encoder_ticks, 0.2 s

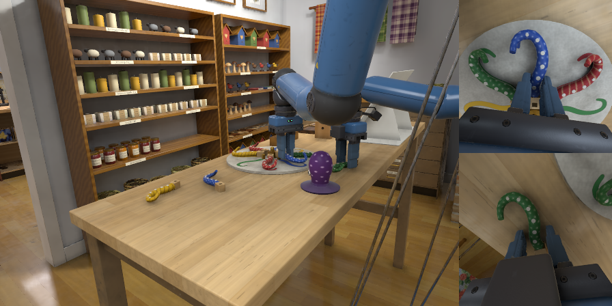R joints -23 -14 117 0 -103 -53, 323 -110 17, -1 0 -100, 97 -23 -1, 35. L joints -30 15 88 0 -103 15, 468 -6 36, 0 0 -100, 26 97 0, 19. Torso joints 743. Base. Camera -167 661 285, 79 -56 -25, -59 -81 -5
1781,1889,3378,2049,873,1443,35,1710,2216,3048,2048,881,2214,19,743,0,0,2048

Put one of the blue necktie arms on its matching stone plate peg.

1781,1887,3374,2049,880,1443,34,1710,2216,3049,2048,880,2214,0,743,0,0,2048
